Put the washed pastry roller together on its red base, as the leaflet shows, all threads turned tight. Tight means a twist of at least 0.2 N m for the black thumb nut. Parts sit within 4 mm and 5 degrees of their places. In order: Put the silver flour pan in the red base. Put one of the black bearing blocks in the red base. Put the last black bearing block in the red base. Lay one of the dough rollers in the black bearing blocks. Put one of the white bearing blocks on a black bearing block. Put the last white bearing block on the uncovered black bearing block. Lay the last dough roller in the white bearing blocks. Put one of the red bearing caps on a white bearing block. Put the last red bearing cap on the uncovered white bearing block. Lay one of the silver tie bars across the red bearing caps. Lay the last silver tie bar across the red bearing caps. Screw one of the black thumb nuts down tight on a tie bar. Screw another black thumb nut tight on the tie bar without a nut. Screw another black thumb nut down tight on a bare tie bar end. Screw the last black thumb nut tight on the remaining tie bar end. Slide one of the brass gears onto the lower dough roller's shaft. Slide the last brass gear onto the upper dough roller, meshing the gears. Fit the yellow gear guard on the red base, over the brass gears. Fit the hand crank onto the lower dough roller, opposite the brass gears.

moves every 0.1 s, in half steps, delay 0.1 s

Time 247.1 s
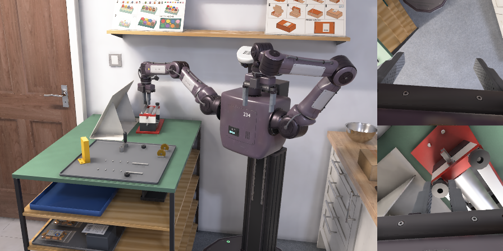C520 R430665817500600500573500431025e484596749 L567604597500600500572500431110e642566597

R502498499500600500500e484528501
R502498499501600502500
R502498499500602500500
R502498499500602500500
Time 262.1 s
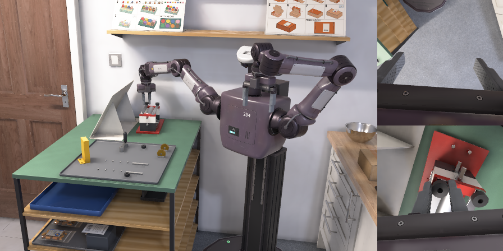C520 R430665817500600500593500535025e486593748 L567604597500600500572500431110e642566597

R504500499500508500500
R504500499500544500500
R502500499500582500500
R502500499500598500500
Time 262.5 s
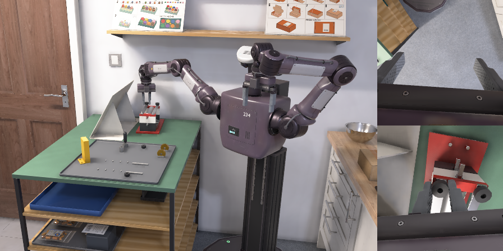C520 R430665817500600500599500513025e486593748 L567604597500600500572500431110e642566597

R502500499500602500500
R502500499500602500500
R502500499500602500500
R502500499500602500500
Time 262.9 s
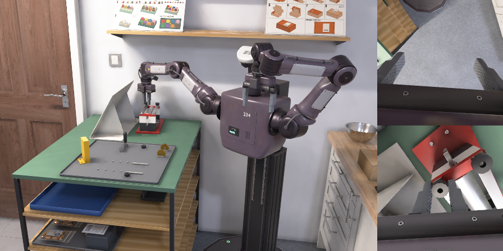C520 R430665817500600500579500439025e485596749 L567604597500600500572500431110e642566597

R502500499500602500500
R502500499500602500500
R502500499500602500500
R502500499500600500500
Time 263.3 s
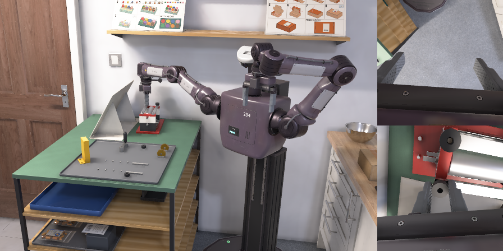C520 R430665817500600500513500401025e481602750 L567604597500600500572500431110e642566597

R502500499500602500500
R502500499500602500500
R502500499500602500500
R502500499500602500500
